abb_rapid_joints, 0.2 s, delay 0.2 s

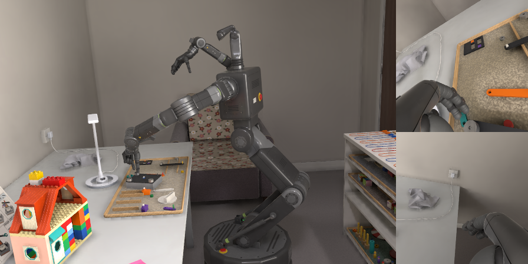R joints 106 61 -63 102 -82 83 -133, 461 -226 478, -5 41 -91, 99 12 0, 96, tips 15 -12 123, 21 106 124, 4 106 125, -13 107 122, -28 104 102. L joints 65 84 -88 85 131 -44 -68, 404 466 74, -2 -5 -100, -71 71 -3, 35, tips 15 -22 124, 24 -72 125, 6 -72 125, -10 -40 66, -21 -39 59. Torso joints 284. Base. Camera -648 1992 696, 41 -88 -24, -91 -40 -7
T_ROB_R: MoveAbsJ [105.8,61.0,-63.4,102.1,-81.6,82.7,-132.8], vmax, fine, tool0;
T_ROB_R: g_MoveTo 96.0;
T_ROB_R: Set_thumb [14.9,-12.0,123.1];
T_ROB_R: Set_index [21.1,105.6,124.2];
T_ROB_R: Set_middle [4.0,106.3,125.3];
T_ROB_R: Set_ring [-12.5,106.7,121.6];
T_ROB_R: Set_little [-28.1,104.4,102.2];
T_ROB_L: MoveAbsJ [65.3,84.0,-88.5,85.3,130.6,-43.7,-68.3], vmax, fine, tool0;
T_ROB_L: g_MoveTo 35.0;
T_ROB_L: Set_thumb [15.3,-21.6,124.5];
T_ROB_L: Set_index [23.9,-71.8,125.4];
T_ROB_L: Set_middle [6.1,-71.6,125.4];
T_ROB_L: Set_ring [-9.6,-40.3,66.1];
T_ROB_L: Set_little [-21.0,-39.2,59.4];
Set_torso [283.6];
Set_base [0.0,0.0,0.0];

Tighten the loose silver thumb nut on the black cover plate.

T_ROB_L: MoveAbsJ [63.5,82.7,-88.8,83.7,132.3,-42.4,-70.8], vmax, fine, tool0;
T_ROB_L: Set_thumb [15.1,-21.1,124.2];
T_ROB_L: Set_index [24.0,-72.1,125.5];
T_ROB_L: Set_middle [6.0,-71.8,125.6];
T_ROB_L: Set_ring [-9.7,-40.2,66.0];
T_ROB_L: Set_little [-20.7,-39.2,59.4];
Set_base [0.1,0.0,0.0];
